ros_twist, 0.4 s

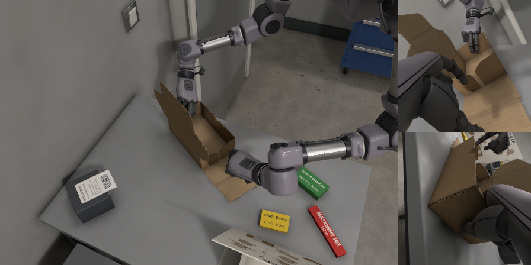R 495 -103 26, 43 24 -87, -18 97 18, 4, tips 14 58 121, 23 74 126, 5 79 124, -12 42 54, -28 40 51. L 379 223 83, 16 -28 -95, -48 82 -33, 49, tips 15 -1 124, 24 -85 121, 5 -44 74, -11 -40 67, -27 -37 60. Base. Camera 582 775 1012, -10 -62 -78, -97 22 -5

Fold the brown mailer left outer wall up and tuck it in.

right_twist: {linear: {x: 0.000, y: 0.000, z: 0.000}, angular: {x: 0.00, y: 0.00, z: 0.00}}
right_gripper: {position: 0.001}
right_thumb: {thumb_x: 0.000, thumb_y: 0.000, thumb_z: 0.000}
right_index: {index_x: 0.000, index_y: 0.000, index_z: 0.000}
right_middle: {middle_x: 0.000, middle_y: 0.000, middle_z: 0.000}
right_ring: {ring_x: 0.000, ring_y: 0.000, ring_z: 0.000}
right_little: {little_x: 0.000, little_y: 0.000, little_z: 0.000}
left_twist: {linear: {x: -0.024, y: 0.053, z: -0.130}, angular: {x: 0.38, y: 0.22, z: 0.10}}
left_gripper: {position: 0.029}
left_thumb: {thumb_x: 0.001, thumb_y: -0.037, thumb_z: -0.020}
left_index: {index_x: -0.002, index_y: 0.020, index_z: -0.011}
left_middle: {middle_x: 0.000, middle_y: 0.000, middle_z: -0.002}
left_ring: {ring_x: 0.000, ring_y: -0.001, ring_z: -0.002}
left_little: {little_x: 0.000, little_y: -0.001, little_z: -0.003}
cmd_vel: {linear: {x: 0.000, y: 0.000}, angular: {z: 0.000}}
